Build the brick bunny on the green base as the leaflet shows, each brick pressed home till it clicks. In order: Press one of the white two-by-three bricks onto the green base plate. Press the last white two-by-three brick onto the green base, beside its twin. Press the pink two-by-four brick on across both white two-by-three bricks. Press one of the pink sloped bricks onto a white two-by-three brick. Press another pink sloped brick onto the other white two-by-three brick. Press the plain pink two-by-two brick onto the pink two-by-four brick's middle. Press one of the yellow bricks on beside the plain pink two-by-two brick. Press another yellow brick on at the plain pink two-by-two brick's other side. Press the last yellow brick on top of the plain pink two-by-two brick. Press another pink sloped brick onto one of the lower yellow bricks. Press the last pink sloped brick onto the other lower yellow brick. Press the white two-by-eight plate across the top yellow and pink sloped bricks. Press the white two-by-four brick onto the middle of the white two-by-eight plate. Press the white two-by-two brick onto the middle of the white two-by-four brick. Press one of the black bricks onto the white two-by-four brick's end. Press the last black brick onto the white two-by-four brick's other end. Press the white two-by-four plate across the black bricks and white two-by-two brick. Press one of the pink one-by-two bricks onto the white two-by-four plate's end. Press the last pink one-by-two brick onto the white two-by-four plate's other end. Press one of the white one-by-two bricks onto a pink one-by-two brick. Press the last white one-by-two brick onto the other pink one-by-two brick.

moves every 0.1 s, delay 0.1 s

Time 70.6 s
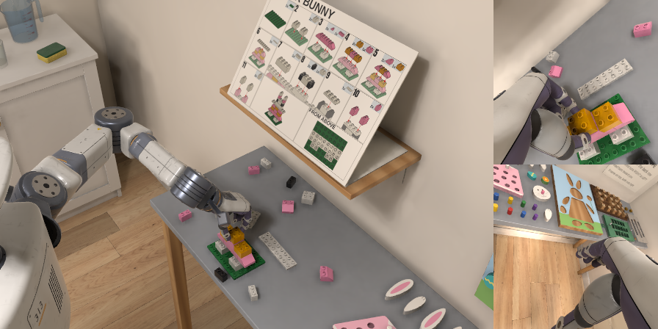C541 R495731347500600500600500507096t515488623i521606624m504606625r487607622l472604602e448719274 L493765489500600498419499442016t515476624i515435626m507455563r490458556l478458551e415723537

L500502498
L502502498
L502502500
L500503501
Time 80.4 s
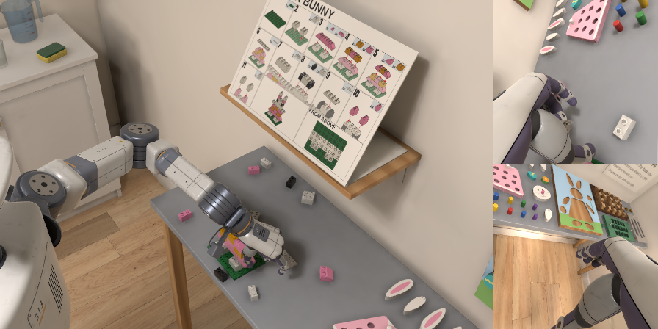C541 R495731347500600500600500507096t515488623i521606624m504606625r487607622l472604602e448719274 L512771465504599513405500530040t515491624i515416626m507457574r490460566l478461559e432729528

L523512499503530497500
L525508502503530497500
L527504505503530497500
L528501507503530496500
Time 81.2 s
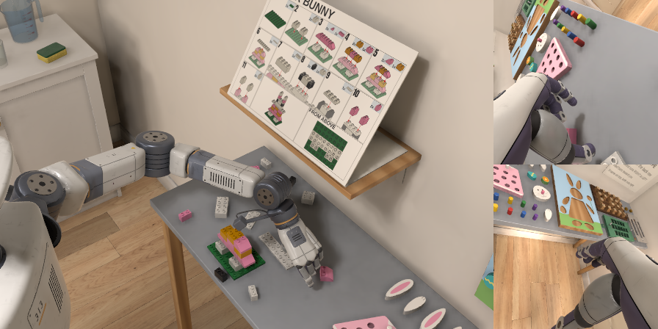C541 R495731347500600500600500507096t515488623i521606624m504606625r487607622l472604602e448719274 L534776467522597510461500592040t515491624i515416626m507457574r490460566l478461559e444730520

L531496511501529495500
L523500508500522496500
L514504505500514498500
L506504504501507499500
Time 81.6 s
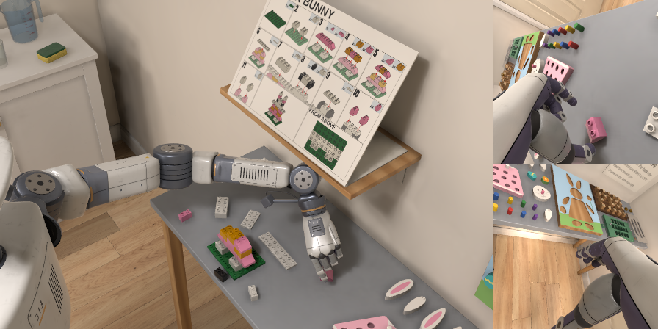C541 R495731347500600500600500507096t515488623i521606624m504606625r487607622l472604602e448719274 L546774471530595500499501600040t515491624i515416626m507457574r490460566l478461559e456730509

L502502502
hold
L500500500500500500500
hold
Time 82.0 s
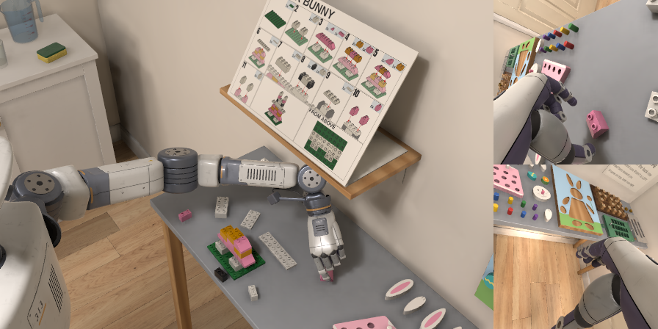C541 R495731347500600500600500507096t515488623i521606624m504606625r487607622l472604602e448719274 L548776472531595498505500600040t515491624i515416626m507457574r490460566l478461559e458730506

hold
L500511500t500488501i500511500
L500520500500501499500
L500519500t500489500i500511500e500505498
L500511500t500491500i500513500
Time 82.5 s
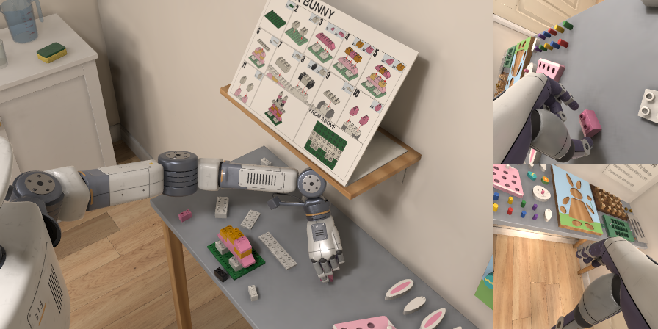C541 R495731347500600500600500507096t515488623i521606624m504606625r487607622l472604602e448719274 L548781472531595498506500600025t515481625i515425626m507457574r490460566l478461559e458732505

Lt500490500i500513500
L500502500t500490500i500507500
Lt501497499i501506498
Lt502489496i503515495m500500498r500500498l501500498
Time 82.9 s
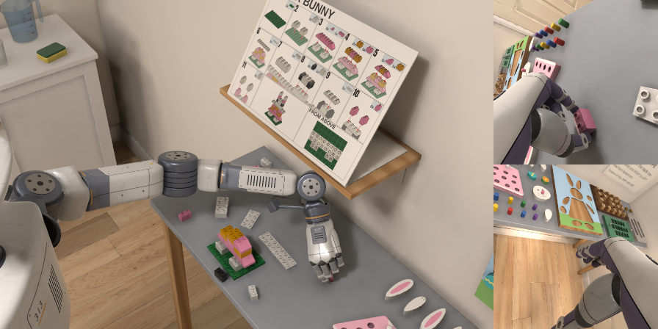C541 R495731347500600500600500507096t515488623i521606624m504606625r487607622l472604602e448719274 L548782472531595498506500600016t514475625i514432627m507457574r490460566l478461559e458732505

Lt502480493i504523492m500500497r500500497
L499500501t502476493i503523492m500500497l501500497
L496494501500496500500t502476493i503523492m500500497r500500497
L492488502500491500500m500500497r500500497l500500498
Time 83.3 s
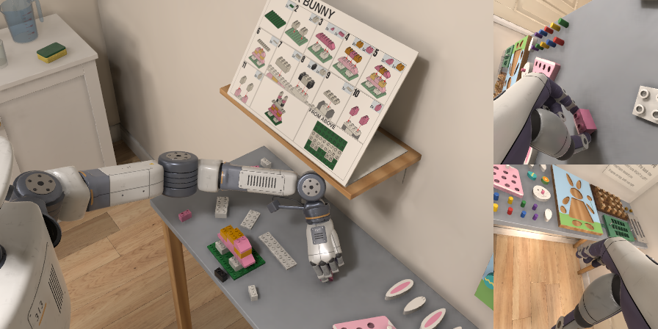C541 R495731347500600500600500507096t515488623i521606624m504606625r487607622l472604602e448719274 L548782472531595498506500600015t515476624i515435625m507457571r490460563l479461557e458732505

L483484504500483501500m500500497r500500497l500500498
L474484506500475501500m500500497r500500497l500500498
L470484506500471500500
L470485506500471500500m500500497r500499497l500499498
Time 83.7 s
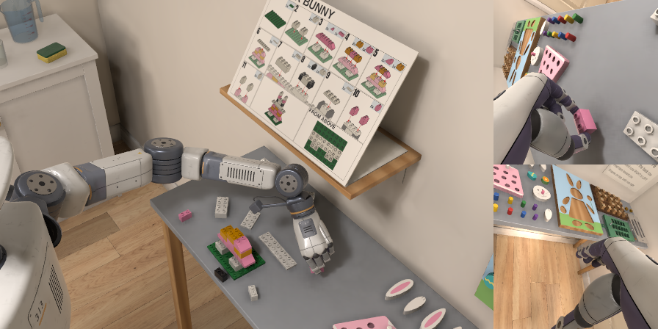C541 R495731347500600500600500507096t515488623i521606624m504606625r487607622l472604602e448719274 L540776474530595507478499597015t515476624i515435625m507456567r490460560l479461554e448731516

L471486506499471500500
L473486506499471500500m500500497l500499498
L474486507499470500500m500499498r499499498e476486518
L475485508500470501500e481487514
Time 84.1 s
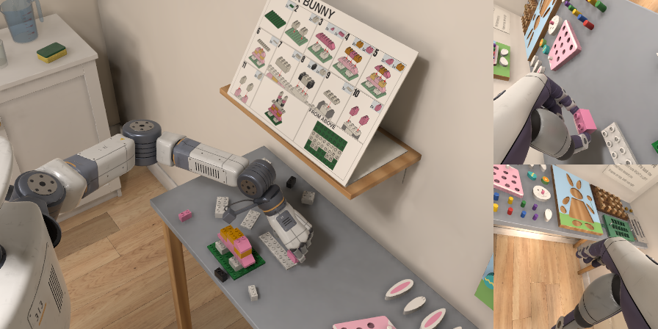C541 R495731347500600500600500507096t515488623i521606624m504606625r487607622l472604602e448719274 L528770477525595519440500580015t515476624i515435625m507456564r490459557l479459552e434727528

L477485509500470501500
L479485510500470500500r500498499l500499499
L479486511500470500500
L479487511499470500500
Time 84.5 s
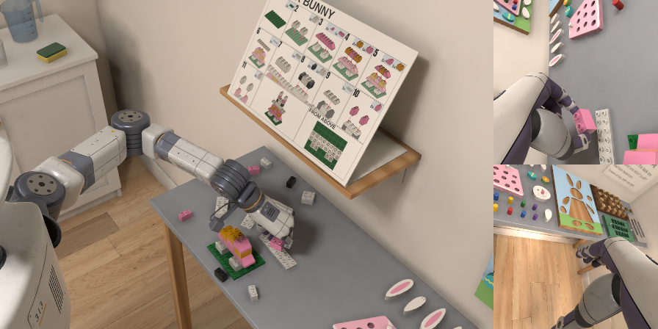C541 R495731347500600500600500507096t515488623i521606624m504606625r487607622l472604602e448719274 L518764481515595528412500548015t515476624i515435625m507455563r490458556l478459551e427723533

L479488512499470501500
L478488513500470501500
L477490513501471501500
L475492512500471501500
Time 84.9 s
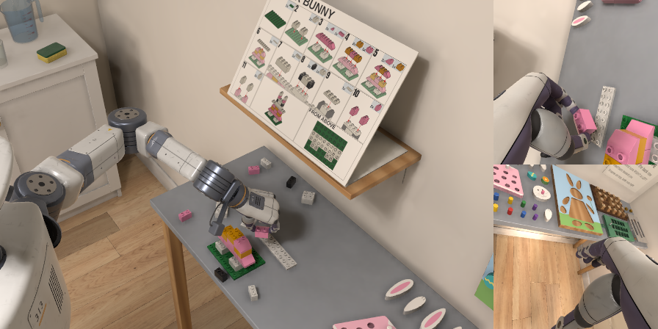C541 R495731347500600500600500507096t515488623i521606624m504606625r487607622l472604602e448719274 L508759487502595531400500507015t515476624i515435625m507455563r490457556l478458551e425722534

L473495513500470501500
L471497513500470501500e502499499
L470499513500471501500e501499499
L472501512501473501500e501499500
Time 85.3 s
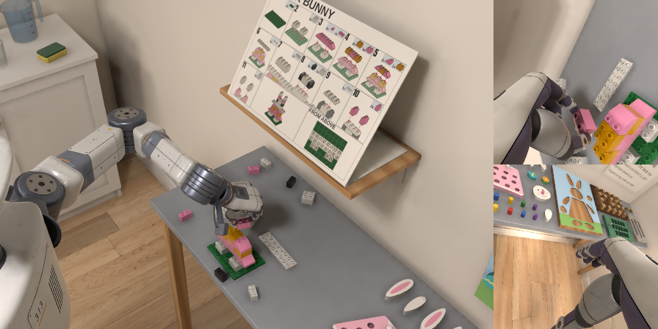C541 R495731347500600500600500507096t515488623i521606624m504606625r487607622l472604602e448719274 L496757492490595528406500465015t515476624i515435625m507455563r490457556l478458551e425721534

L480507508501480501500
L489510504500488501500
L496508501
hold
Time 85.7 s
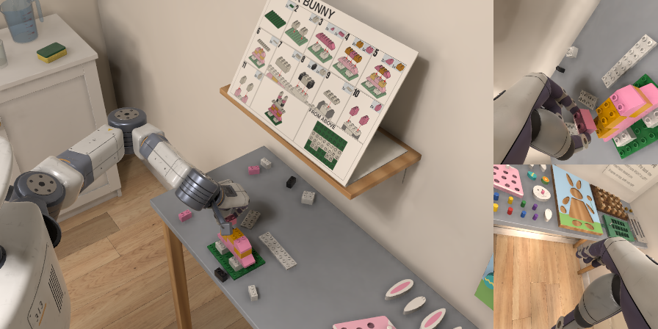C541 R495731347500600500600500507096t515488623i521606624m504606625r487607622l472604602e448719274 L488759495483595525418500443015t515476624i515435625m507455563r490457556l478458551e425722534

hold
L500500500
hold
L500503501500499500500
L500507501500498500500
L501511500
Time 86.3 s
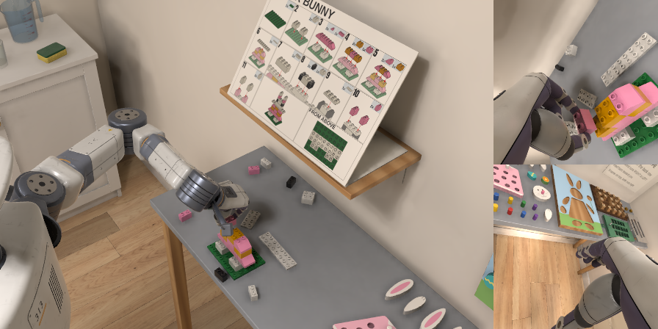C541 R495731347500600500600500507096t515488623i521606624m504606625r487607622l472604602e448719274 L488760495482595525418500443015t515476624i515435625m507455563r490457556l478458551e425722534

L501513498
L501512498
L501509499
L502505500
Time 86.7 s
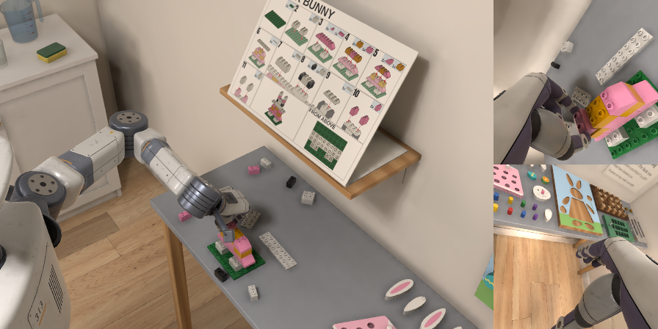C541 R495731347500600500600500507096t515488623i521606624m504606625r487607622l472604602e448719274 L489765494482595525419500442015t515476624i515435625m507455563r490457556l478458551e425724533

L502503501
hold
L498501499
hold
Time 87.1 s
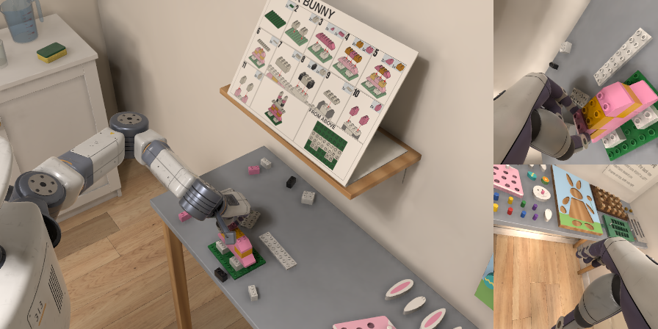C541 R495731347500600500600500507096t515488623i521606624m504606625r487607622l472604602e448719274 L489766495482595525419500442015t514476624i515435625m507455563r490457556l478458551e425724533

L499502500
L501505501
L500510501
L500512501
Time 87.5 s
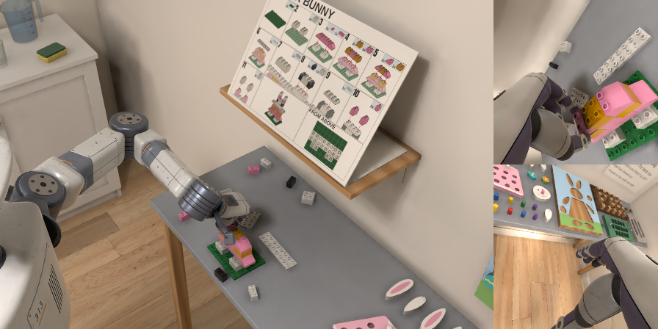C541 R495731347500600500600500507096t515488623i521606624m504606625r487607622l472604602e448719274 L489766494482595525419500442015t514475624i515435625m507455563r490457556l478458551e425725533

L500510501
hold
hold
L500505501t502488497i502512497
L500502501t501500500i500500501
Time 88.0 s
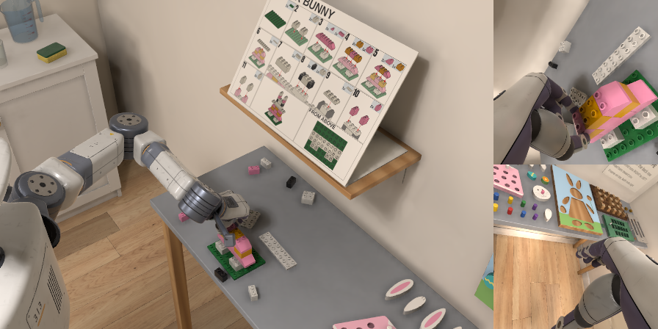C541 R495731347500600500600500507096t515488623i521606624m504606625r487607622l472604602e448719274 L489767494482595525419501442015t513475624i515435625m507455563r490457556l478458551e425725533

L500501500t500502500i500498500
L500498500t500504500i500496500
L501491500t500505500i500493499m500500502r500501502l500501501
L504484500498501499500t501505500i500493499m500500506r500504503l501502505
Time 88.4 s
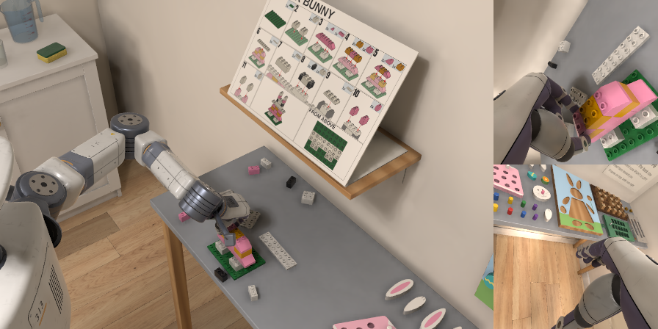C541 R495731347500600500600500507096t515488623i521606624m504606625r487607622l472604602e448719274 L489766494482595525419500442020t513479624i515431626m507455563r490457556l478458551e425725533

L518484499495505497500t501501500i500496500m499502507r500501505l500501504
L533488498493508495500t501499500m499501507r500501504l501502504
L545497497490510494500t501498500m499500505r500499505l501501504
L551507496488512494500m500499504l501501504e506502497
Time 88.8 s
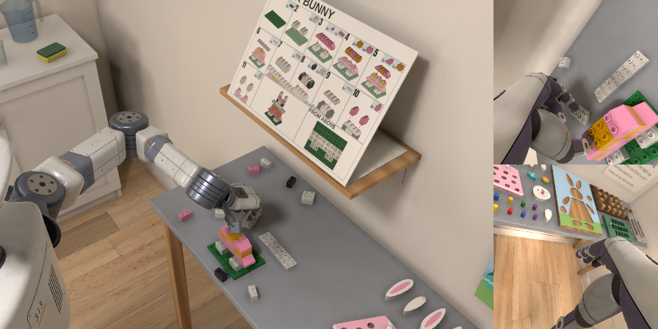C541 R495731347500600500600500507096t515488623i521606624m504606625r487607622l472604602e448719274 L499761494488597519414500448025t514481624i515426626m506457571r490459561l478461556e426724533

L548521497488513494500i500501500r500499503e504504497
L541530498489512494500r500500502e499511498
L526535499491509495500l500500501e495513499
L513532500493506496500r500501501e494510500
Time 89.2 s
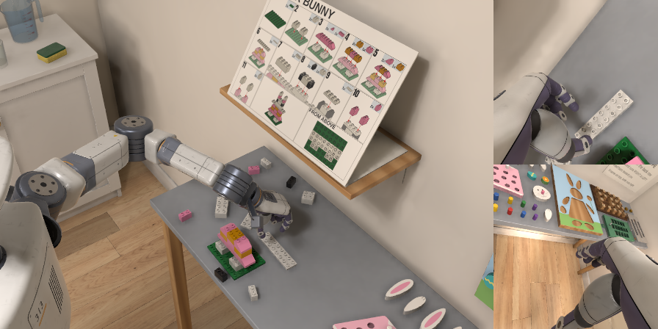C541 R495731347500600500600500507096t515488623i521606624m504606625r487607622l472604602e448719274 L517770492497600504407499464024t515480624i515426626m506456574r490459565l479461559e428726531

L504521500r500501501
L501508500
hold
hold
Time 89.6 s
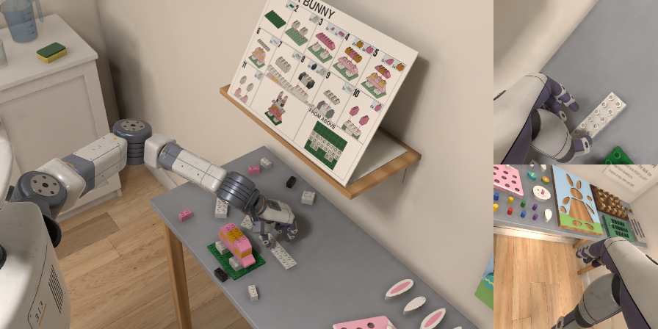C541 R495731347500600500600500507096t515488623i521606624m504606625r487607622l472604602e448719274 L519777492500600500406500467024t515480624i515426626m506456574r490460566l479461560e427729531

hold
L500502500t500496500i500506500
L500503500
L499504500t500496500i500506500
L499504500t500496500i500506500
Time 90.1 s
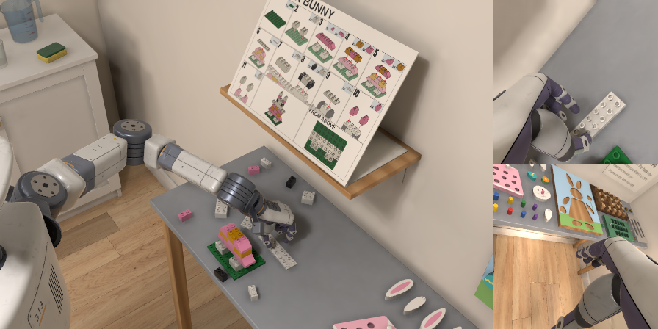C541 R495731347500600500600500507096t515488623i521606624m504606625r487607622l472604602e448719274 L519778492500600500406500467018t515477624i515431626m506456574r490460566l479461560e427729531

L500504500i500506500
L500504499t500496500i500506500
L500505499t500496500i501507500
L500505500t500496500i501506500
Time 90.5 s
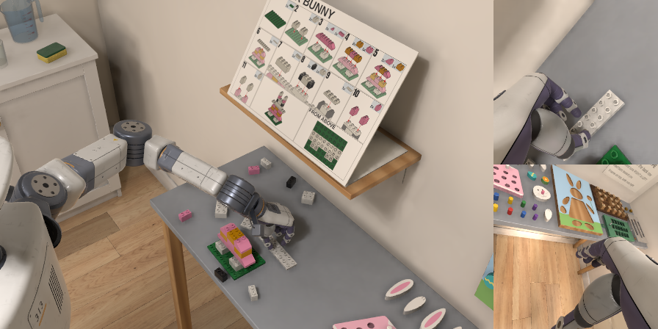C541 R495731347500600500600500507096t515488623i521606624m504606625r487607622l472604602e448719274 L519779492500600500406500467011t515473624i515438626m506456574r490460566l479461560e427729531

L500504500t500496500i501505500
L500504500t500496500
L500505500t500496500
L500505501t500496500
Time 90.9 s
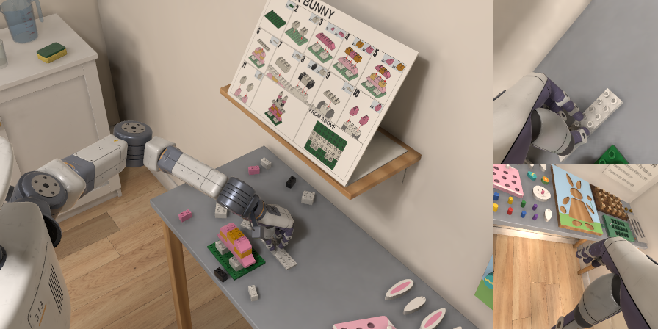C541 R495731347500600500600500507096t515488623i521606624m504606625r487607622l472604602e448719274 L519781492500600500406500467003t515468624i516444626m506456574r490460566l479461560e427730531

L500505503t500496500
L500505507t500497499i500503499
L501505513t499498500i499499500
L501505516i499497500
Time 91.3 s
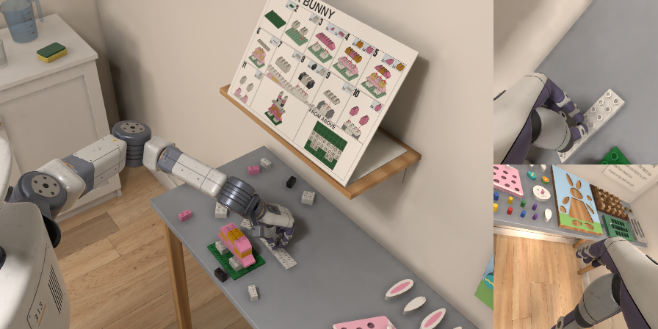C541 R495731347500600500600500507096t515488623i521606624m504606625r487607622l472604602e448719274 L520781493501600500406501467000t516464624i517447625m506456574r490460566l479461560e426730531

L502504515t498499501
L501504513i500499500
L501498506
L500495502
